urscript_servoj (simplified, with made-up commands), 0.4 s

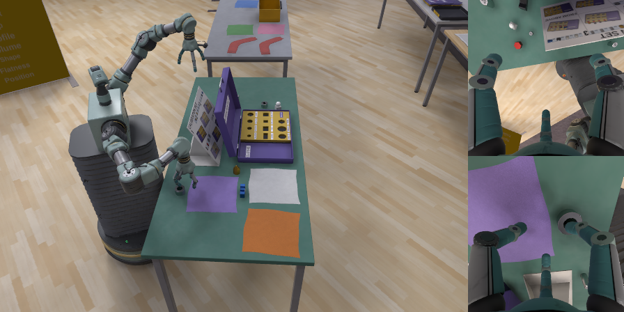R joints 120 82 -115 122 -122 112 62, 354 -427 78, 1 -1 -100, -50 86 -1, 71, tips 0 -43 147, 38 22 147, -38 22 147. L joints 138 15 -120 50 -102 142 -115, 525 177 411, 0 0 -100, 0 -100 0, 142, tips 0 82 147, 71 -41 147, -71 -41 147. Torso joints 252. Base. Camera 280 -1727 1354, 18 73 -66, 96 -27 -4
right: servoj([2.0889, 1.4341, -2.0018, 2.1258, -2.1213, 1.9525, 1.0843])
right: rq_move(127)
right: set_thumb([0.000, -0.043, 0.147])
right: set_index([0.038, 0.022, 0.147])
right: set_middle([-0.038, 0.022, 0.147])
left: servoj([2.4129, 0.2687, -2.0869, 0.8740, -1.7724, 2.4782, -2.0119])
left: rq_move(0)
left: set_thumb([0.000, 0.082, 0.147])
left: set_index([0.071, -0.041, 0.147])
left: set_middle([-0.071, -0.041, 0.147])
set_torso([0.252])
set_base([0.000, 0.000, 0.0000])

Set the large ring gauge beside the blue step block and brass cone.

right: servoj([2.1027, 1.5297, -1.9761, 2.3173, -2.1485, 2.0180, 0.9862])
right: rq_move(126)
left: servoj([2.4119, 0.2678, -2.0873, 0.8721, -1.7726, 2.4779, -2.0126])
